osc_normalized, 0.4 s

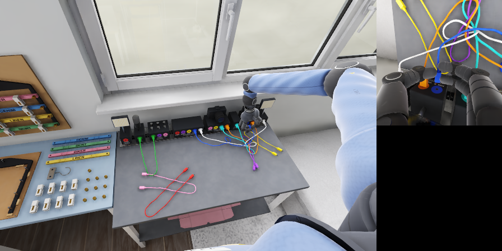R 762 -606 57, -8 -29 -95, 5 96 -29, 3, tips 0 -17 159, 15 6 160, -15 12 160. Base. Head -16 49. Camera 132 36 961, 63 -21 -75, -28 -96 3

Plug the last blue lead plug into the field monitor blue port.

[0.092, -0.011, -0.022, -0.017, 0.001, 0.004, 1.00, 0.000, 0.000, 0.000, 0.000, 0.000, 0.000, 0.000, 0.000, 0.000, 0.000, 0.000, 0.000, 0.000, 0.000]
